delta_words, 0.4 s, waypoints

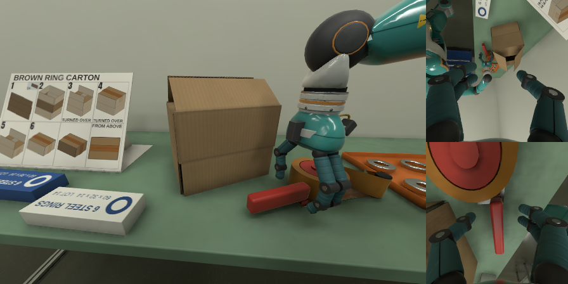R 166 186 229, -1 100 0, 27 0 -96, 75, tips 0 -47 146, 12 45 147, -12 45 147. L -285 -168 213, 65 74 19, -14 -13 98, 70, tips 0 44 145, 12 -43 147, -12 -43 146. Base. Head -8 22. Camera 232, 0 37 93, 100 0 0

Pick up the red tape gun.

R down 4 cw 1 close 5t500504499i500496500m500496500 L right 0 tipaway 0 open 1t500500500i500500500m500500500 B500500500
